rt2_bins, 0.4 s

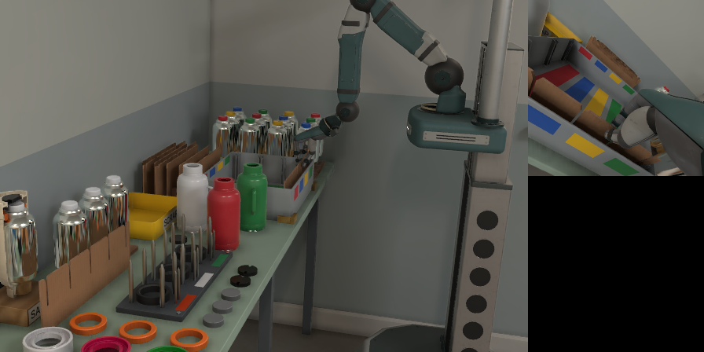R 490 -45 107, 15 0 -99, 97 -17 15, 0, tips 15 37 124, 16 53 126, 6 45 63. Base. Camera 206 2160 689, 17 -95 -27, -98 -19 4

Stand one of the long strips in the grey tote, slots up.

0 128 128 128 128 128 128 210 128 119 128 127 139 127 128 127 134 128 128 128
